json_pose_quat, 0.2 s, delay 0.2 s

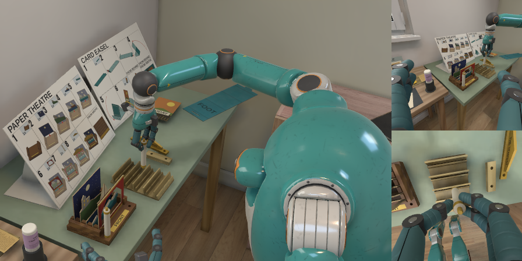R 505 -216 911, 3 -11 -99, -28 -95 10, 6, tips 0 -12 145, 12 11 147, -12 11 146. L 380 292 1051, 62 -78 -8, -78 -62 -4, 126, tips 0 75 145, 12 -74 147, -12 -74 147. Base. Camera 147 896 1790, 14 -81 -57, -97 -23 9
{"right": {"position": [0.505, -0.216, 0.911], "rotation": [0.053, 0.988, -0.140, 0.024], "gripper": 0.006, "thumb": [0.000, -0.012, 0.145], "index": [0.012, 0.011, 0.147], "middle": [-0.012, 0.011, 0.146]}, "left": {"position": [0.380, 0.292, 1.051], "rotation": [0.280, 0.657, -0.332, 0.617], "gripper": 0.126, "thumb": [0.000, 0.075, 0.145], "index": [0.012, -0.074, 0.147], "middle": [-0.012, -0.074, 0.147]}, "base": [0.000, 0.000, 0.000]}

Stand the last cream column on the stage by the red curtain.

{"right": {"position": [0.483, -0.123, 0.909], "rotation": [0.050, 0.989, -0.140, 0.021], "gripper": 0.000, "thumb": [0.000, -0.003, 0.141], "index": [0.012, 0.003, 0.144], "middle": [-0.012, 0.004, 0.143]}}
